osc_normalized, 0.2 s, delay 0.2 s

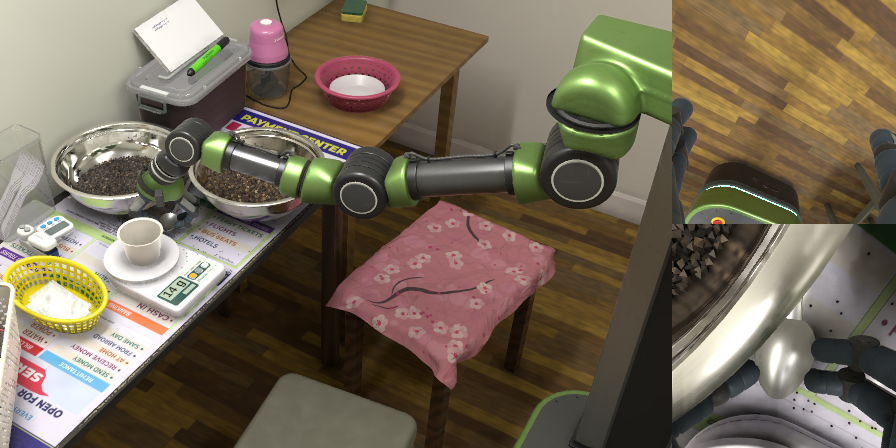R 260 -973 753, -13 -7 -99, -60 80 3, 31, tips 0 -25 128, 12 26 130, -12 20 130. L 718 221 561, 3 -1 -100, 45 -89 2, 126, tips 0 75 145, 12 -74 147, -12 -74 147. Camera 1275 26 1881, -67 -40 -63, -52 85 1

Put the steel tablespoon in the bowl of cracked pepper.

[0.024, 0.059, 0.117, 0.059, -0.172, 0.079, 0.66, 0.000, -0.007, 0.010, 0.000, -0.001, 0.006, 0.000, 0.000, 0.000, 0.000, 0.000, 0.000, 0.000, 0.000, 0.000, -1.00, 0.000, 0.000, 0.000, 0.000, 0.000, 0.000, 0.000, 0.000, 0.000]
